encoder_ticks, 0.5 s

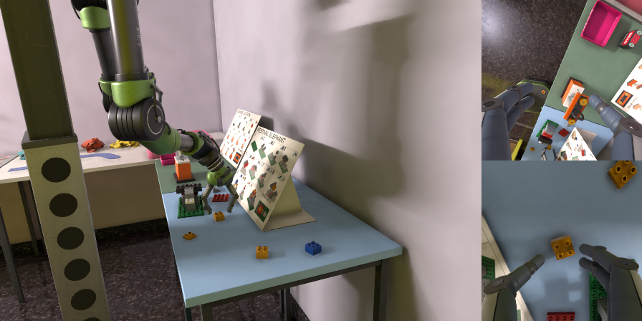R joints -42 -9 82 -36 -65 -104, 344 -50 35, -11 -3 -99, -92 37 9, 51, tips 0 -34 145, 12 35 147, -12 33 147. L joints 66 13 113 35 -102 133, 325 613 363, 0 0 -100, 100 8 0, 84, tips 0 51 146, 12 -50 147, -12 -50 147. Torso joints 830. Base. Camera -111 -1032 492, 47 84 -26, 86 -50 -6
1567,1951,2984,1636,1312,865,51,0,-34,145,12,35,147,-12,33,147,2798,2199,3332,2450,892,3567,84,0,51,146,12,-50,147,-12,-50,147,830,0,0,2048

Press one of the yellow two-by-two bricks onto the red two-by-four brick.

1558,1875,3094,1636,1405,757,52,0,-35,145,12,35,147,-12,34,147,2798,2200,3330,2449,892,3567,84,0,51,145,12,-50,147,-12,-50,147,830,0,0,2048
